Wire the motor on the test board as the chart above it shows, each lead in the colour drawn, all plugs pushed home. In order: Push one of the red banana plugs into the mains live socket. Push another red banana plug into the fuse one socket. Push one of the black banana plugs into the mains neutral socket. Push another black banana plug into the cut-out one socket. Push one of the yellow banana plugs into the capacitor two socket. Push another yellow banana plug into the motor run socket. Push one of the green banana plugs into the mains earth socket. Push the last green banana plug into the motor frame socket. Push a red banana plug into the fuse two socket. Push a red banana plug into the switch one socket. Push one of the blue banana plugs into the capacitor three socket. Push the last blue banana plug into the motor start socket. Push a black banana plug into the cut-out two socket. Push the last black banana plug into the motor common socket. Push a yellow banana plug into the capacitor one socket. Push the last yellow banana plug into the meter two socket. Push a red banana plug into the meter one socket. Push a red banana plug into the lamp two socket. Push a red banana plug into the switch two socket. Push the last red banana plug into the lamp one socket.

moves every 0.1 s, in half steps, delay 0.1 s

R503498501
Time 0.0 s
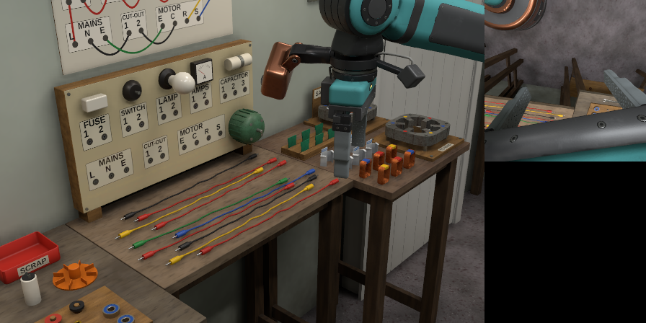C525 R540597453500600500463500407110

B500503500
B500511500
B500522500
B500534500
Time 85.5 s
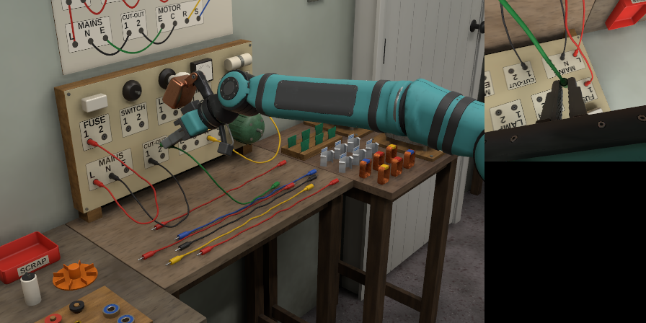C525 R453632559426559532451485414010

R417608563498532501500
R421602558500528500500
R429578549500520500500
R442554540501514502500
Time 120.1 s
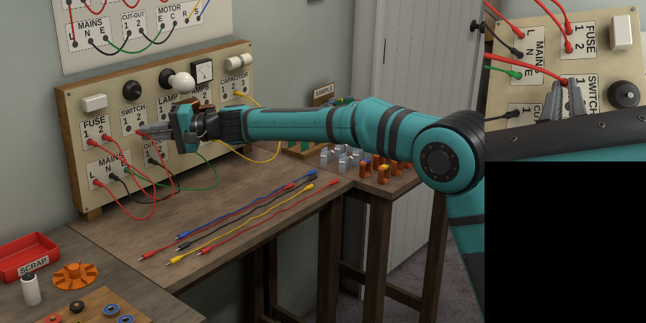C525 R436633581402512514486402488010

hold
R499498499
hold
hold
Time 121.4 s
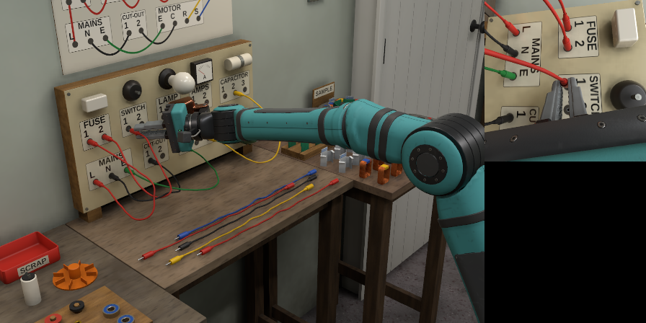C525 R433633583402511514487402488010

R489498508
R487498510500502500500
R486498508500504500500
R486498509
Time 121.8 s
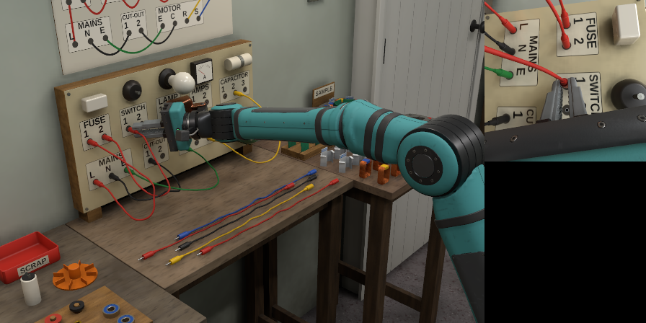C525 R432633585402511514487402488010

R483500512501504501500
R482500513
R485500510
hold
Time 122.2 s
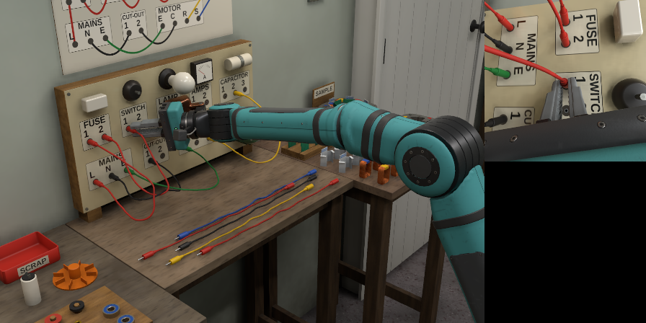C525 R431633586402510514488402488010

hold
R494500503500502500500
R500500497500500500500
hold
R500500497500500500510
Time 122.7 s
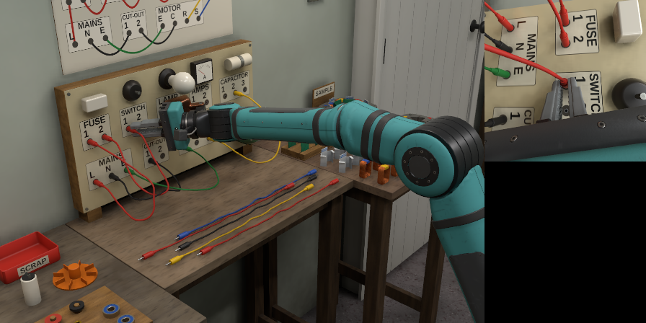C525 R431633586401510513488401488010

R500498497499500499509
hold
hold
R504494496
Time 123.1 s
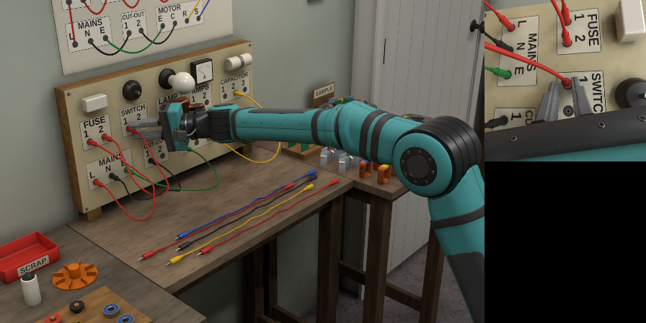C525 R430633586401510513488401488019

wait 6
R501496496
hold
hold
R508494497
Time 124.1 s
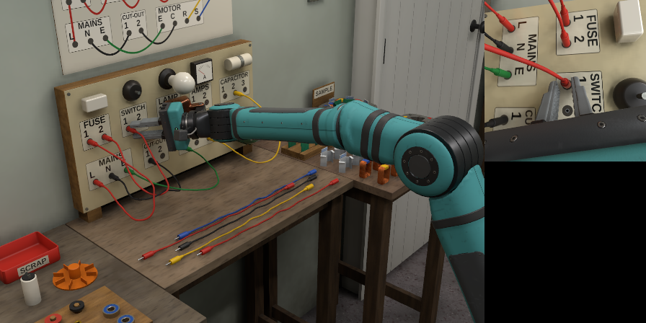C525 R431633585401511513488401488019

R520496497501502499500
R547498501501504493500
R572502506501508484500
R600510518499516472500
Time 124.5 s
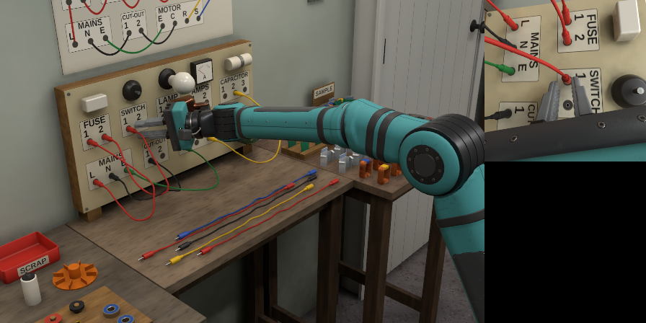C525 R435633586402513515486402488019

R618518527499522462500
R625526531499526453500
R624528528498528450500
R623530522497528449500
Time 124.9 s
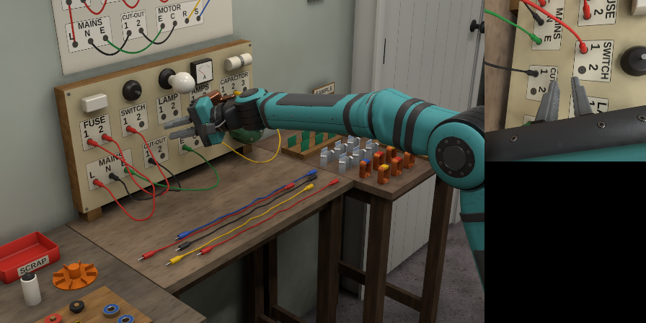C525 R457637591411537527460409493019

R626530514497530451500
R629528502499530452500
R635526491501530452500
R638526483502532452500
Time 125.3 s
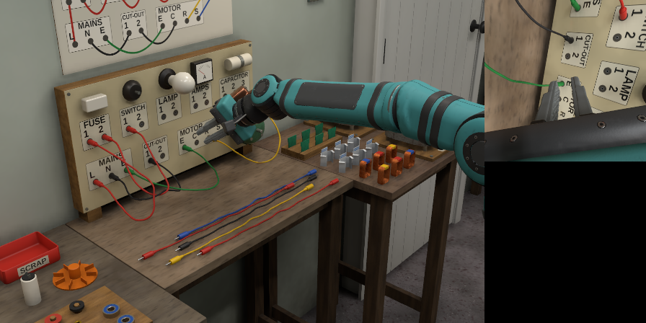C525 R478643592430559541436423502019

R643526477502534454500
R644528473505536454500
R646530472505536453500
R642532476505538453500
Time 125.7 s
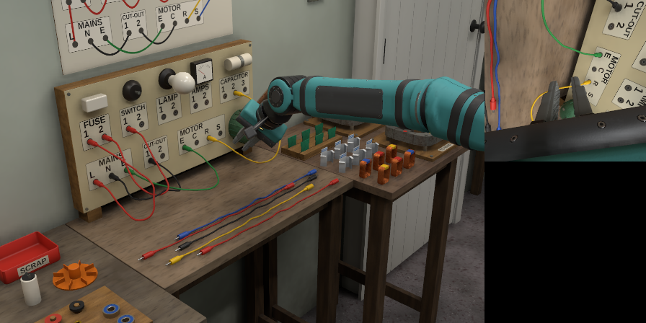C525 R499647589453572552422439513019

R639534484505538452500
R628538501507540449500
R615542520508542448500
R597548547510542446500
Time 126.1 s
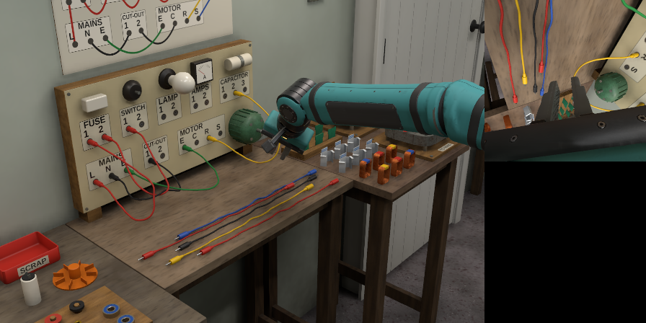C525 R522653588486578561413461530019

R579552569512542446500
R561556592514542446500
R546556605513540449500
R532552605512534455500
